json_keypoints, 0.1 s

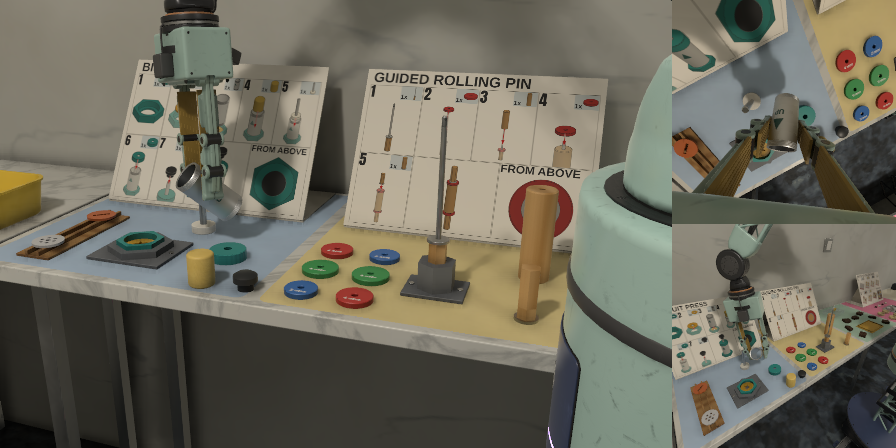R 711 -436 109, -10 13 -99, -81 57 16, 51. Base. Camera 157 519 419, 30 -89 -33, -95 -32 0
{"arm": {"points": [722.7, -452.0, 227.7, 739.5, -456.2, 103.8, 682.5, -415.9, 114.9]}, "base": [0.0, 0.0, 0.000]}

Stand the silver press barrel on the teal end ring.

{"arm": {"points": [743.0, -457.7, 228.9, 762.9, -434.2, 108.9, 707.0, -411.2, 119.9]}, "base": [0.1, 0.0, 0.000]}
